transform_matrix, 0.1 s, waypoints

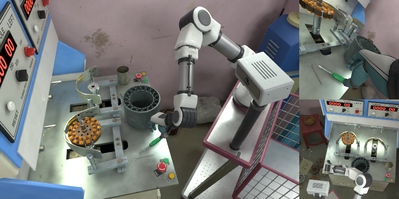R 554 358 79, 2 3 -100, 96 -29 1, 36, tips 15 21 124, 24 72 125, 6 73 125, -10 40 66. Camera 283 829 877, 38 -57 -73, -83 -56 0
matrix: 0.291 0.956 0.021 0.554 0.956 -0.292 0.028 0.358 0.033 0.012 -0.999 0.079; gripper: 0.036; thumb: 0.015 0.021 0.124; index: 0.024 0.072 0.125; middle: 0.006 0.073 0.125; ring: -0.010 0.040 0.066

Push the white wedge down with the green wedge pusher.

matrix: 0.303 0.953 -0.001 0.556 0.953 -0.303 0.003 0.354 0.003 -0.002 -1.000 0.041; thumb: 0.015 0.021 0.125; index: 0.024 0.072 0.126; middle: 0.006 0.073 0.126
